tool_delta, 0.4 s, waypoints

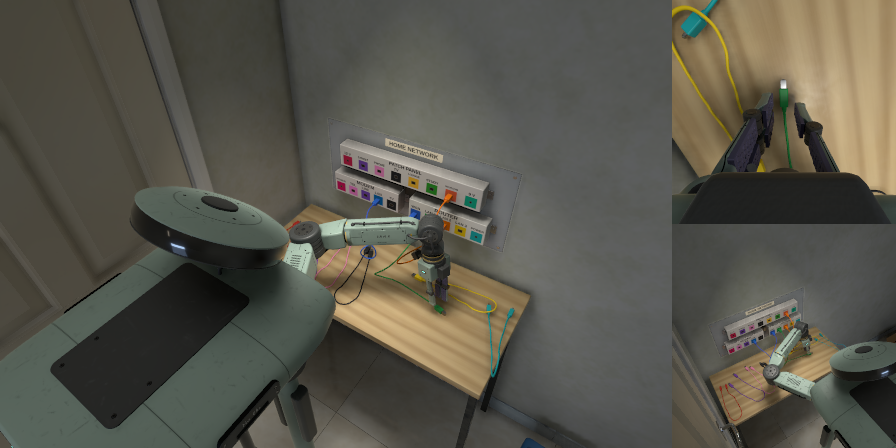R 244 1068 887, 12 98 -17, -81 0 -59, 27. Base. Camera 1123, -4 65 76, 100 6 0

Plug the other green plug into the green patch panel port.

R493501530501506497497 B500500500
